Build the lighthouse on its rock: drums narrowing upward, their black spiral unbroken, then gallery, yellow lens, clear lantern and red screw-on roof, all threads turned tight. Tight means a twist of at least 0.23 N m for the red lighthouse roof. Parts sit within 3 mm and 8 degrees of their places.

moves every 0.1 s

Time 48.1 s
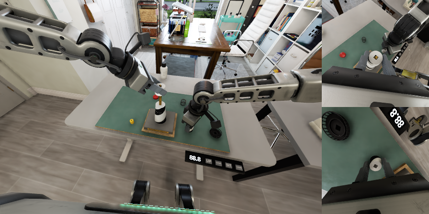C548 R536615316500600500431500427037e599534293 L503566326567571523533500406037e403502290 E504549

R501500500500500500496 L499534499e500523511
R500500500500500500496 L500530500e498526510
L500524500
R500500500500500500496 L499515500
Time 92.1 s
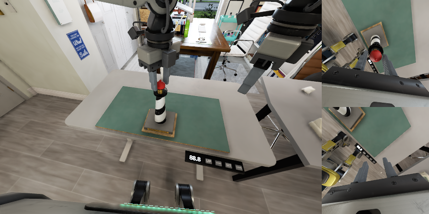C548 R560550311500600501566500575043e617506267 L501561325500600500574500568042e434495301 E504549

L500500500500445500500e507485491
L501500500500446500500
L500499500500449500500
L500500500500468500500
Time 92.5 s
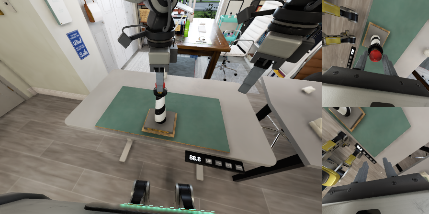C548 R560550311500600501566500575043e617505267 L501560325500600501496499600042e436488297 E504549

L500500500499489500500
L500500500
L500500500500500500492
hold
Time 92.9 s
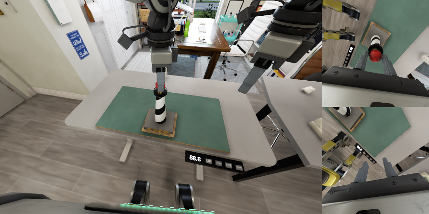C548 R560550311500600501566500575043e617505267 L501560325500600500492500600034e437488297 E504549

hold
L500500500500500500492
hold
L500500499500500500492
L500500500500504500500
